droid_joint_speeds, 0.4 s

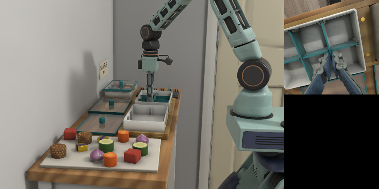R joints 19 23 -19 109 10 49 -38, 403 -251 57, 0 1 -100, 7 100 1, 6. Torso joints 324. Base. Camera 333 1314 459, 6 -97 -24, -100 -7 1

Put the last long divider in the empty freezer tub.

[-0.01, -0.02, 0.00, -0.01, -0.01, 0.03, 0.01, 0.91, 0.000, 0.000, 0.000, 0.000]
